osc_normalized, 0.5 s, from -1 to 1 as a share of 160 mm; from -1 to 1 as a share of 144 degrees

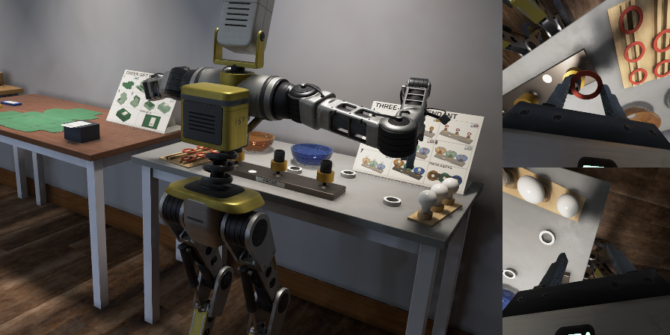R 250 -470 198, 0 0 -100, -90 -44 0, 74. L 326 228 158, 0 0 -100, 66 75 0, 56. Base. Camera -1179 -831 599, 81 51 -30, 54 -84 5

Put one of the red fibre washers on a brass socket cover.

[0.000, 0.000, 0.000, 0.000, 0.000, 0.000, -0.34, 0.031, -0.213, -0.035, 0.000, 0.000, 0.000, 0.16, 0.000, 0.000, 0.000]
